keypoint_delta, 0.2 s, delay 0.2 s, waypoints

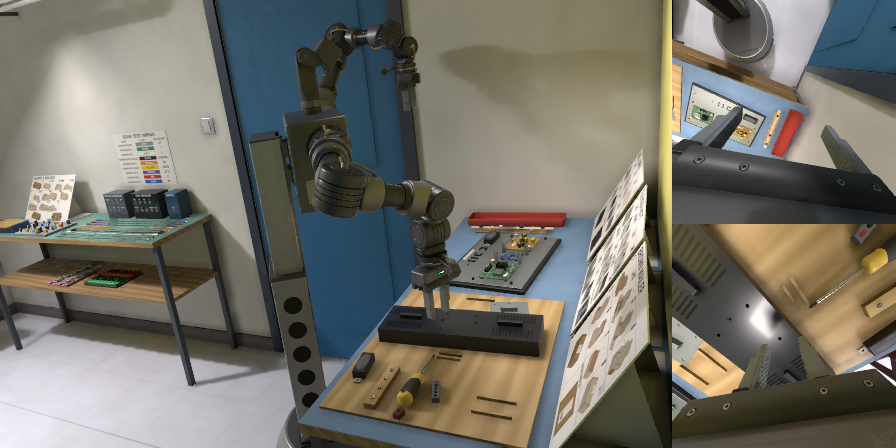R 160 634 1220, 0 100 0, -80 0 -61, 40. L 246 229 2079, 0 100 0, 33 0 94, 110. Base. Camera 738, -4 30 95, 99 15 0

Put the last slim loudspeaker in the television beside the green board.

R502500502499500500500500500 L499500503500500499500500499 B500500473
